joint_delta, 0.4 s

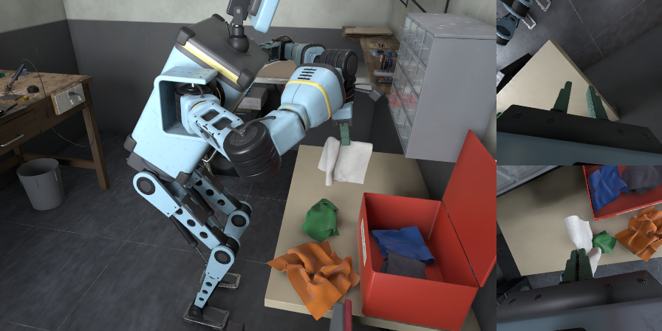R joints 120 54 -63 116 -87 100 63, 489 -238 264, 21 14 -97, -2 -99 -15, 3. L joints 120 74 -89 128 90 -75 4, 431 290 124, 14 -21 -97, 77 64 -3, 29. Torso joints 338. Base. Camera 430 -1146 672, -19 85 -49, 97 22 0

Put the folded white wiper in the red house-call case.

R499537514410484512360497 L500500500500500500501500 B500500500
